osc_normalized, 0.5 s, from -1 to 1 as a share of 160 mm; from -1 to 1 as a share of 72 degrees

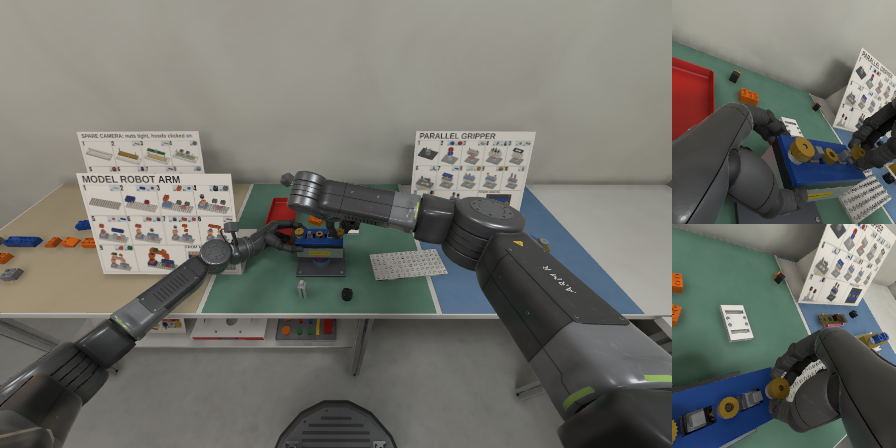R 526 -8 990, 0 0 -100, 70 -72 0, 19, tips 12 28 125, 25 61 126, 6 62 125, -9 40 61, -21 39 55. L 527 105 953, -1 -94 -34, -100 1 0, 53, tips 16 -13 124, 24 -81 125, 7 -81 125, -10 -43 56, -22 -42 51. Base. Head 0 45. Camera 75 3 1471, 70 0 -71, 0 -100 0

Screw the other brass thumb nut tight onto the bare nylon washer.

[0.004, -0.004, -0.001, 0.003, 0.002, 0.671, 0.67, 0.013, -0.004, 0.002, -0.005, -0.024, 0.002, 0.000, -0.007, 0.009, -0.006, -0.001, 0.032, -0.005, -0.004, 0.029, -0.001, -0.004, 0.001, 0.000, 0.000, 0.000, 0.21, 0.000, 0.000, 0.000, 0.000, 0.000, 0.000, 0.000, 0.000, 0.000, 0.000, 0.000, 0.000, 0.000, 0.000, 0.000, 0.000, 0.000, 0.000, 0.000, 0.000]
